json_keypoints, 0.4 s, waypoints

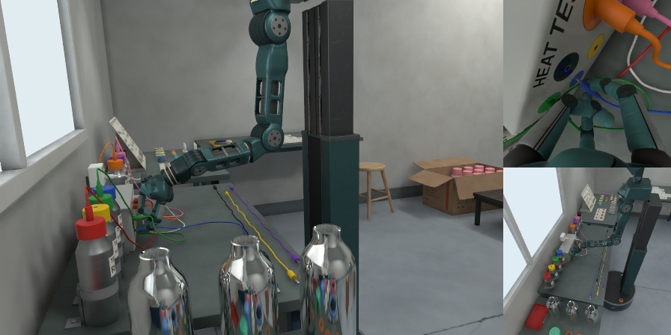R 521 76 52, 45 0 -89, -89 0 -45, 22, tips 0 30 106, 12 7 151, -13 7 151. Base. Camera 497 1277 447, -25 -95 -20, -96 26 -5
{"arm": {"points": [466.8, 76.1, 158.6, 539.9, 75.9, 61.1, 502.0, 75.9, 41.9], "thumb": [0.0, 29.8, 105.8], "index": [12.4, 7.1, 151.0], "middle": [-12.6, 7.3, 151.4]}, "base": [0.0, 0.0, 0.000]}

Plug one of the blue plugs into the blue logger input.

{"arm": {"points": [469.7, 76.2, 159.3, 547.2, 76.0, 64.1, 501.1, 76.1, 40.6], "thumb": [0.0, 29.7, 106.2], "index": [17.2, 9.9, 151.5], "middle": [-17.3, 10.0, 151.9]}, "base": [0.1, 0.0, 0.000]}
